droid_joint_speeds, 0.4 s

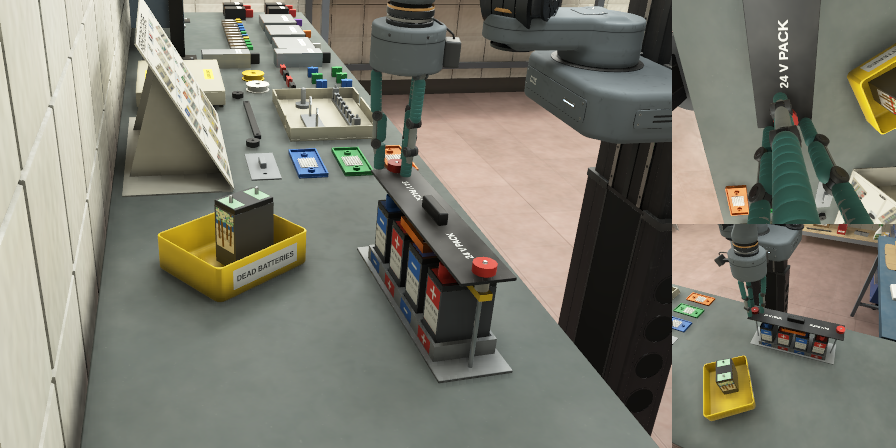R joints 1 -39 20 121 -12 45 -108, 461 184 152, 1 0 -100, 71 70 0, 36. Torso joints 852. Camera 779 1178 561, -20 -87 -45, -98 21 4

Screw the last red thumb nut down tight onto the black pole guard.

[0.14, -0.18, 0.05, -0.09, 0.01, 0.06, -1.50, 0.85, 0.000]
